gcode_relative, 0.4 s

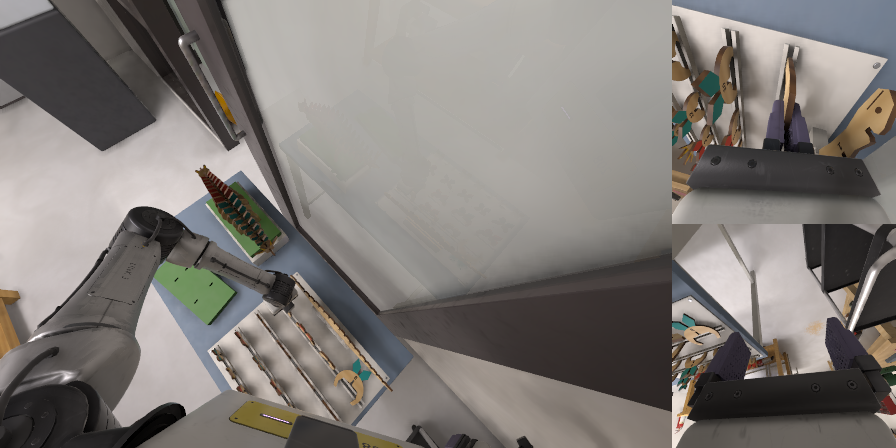R -23 -370 204, -30 7 -95, -62 -77 14, 94. L 224 203 84, -16 11 -98, 82 -54 -20, 6. Camera 215 13 941, 36 9 -93, 24 -97 0

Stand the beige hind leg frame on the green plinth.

T2 G91 G1 X-3.2 Y29.4 Z16.7 A2.9 B-3.7 C10.6 S0.0
